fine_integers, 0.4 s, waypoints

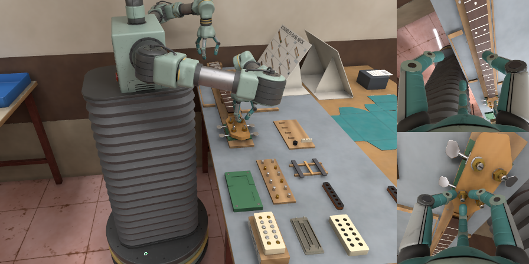R 403 -105 64, 0 0 -100, -96 27 0, 27, tips 0 -22 146, 18 10 146, -19 11 147. L 381 372 188, 1 0 -100, 100 4 1, 81, tips 0 49 147, 42 -24 146, -42 -25 147. Base. Camera -21 -1134 709, 19 82 -55, 97 -24 -2
40322,-10493,6442,-18998,24964,11,2737,0,-2187,14646,1835,1047,14638,-1890,1135,14665,38069,37214,18763,21735,22558,68,8129,0,4914,14703,4153,-2410,14605,-4213,-2457,14672,0,0,0

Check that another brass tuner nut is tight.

40365,-10433,5314,-19245,24822,4,2757,0,-2195,14644,1821,1008,14648,-1848,1175,14656,38068,37201,18764,21765,22526,90,8152,0,4894,14702,4133,-2453,14612,-4226,-2454,14664,1,0,-3
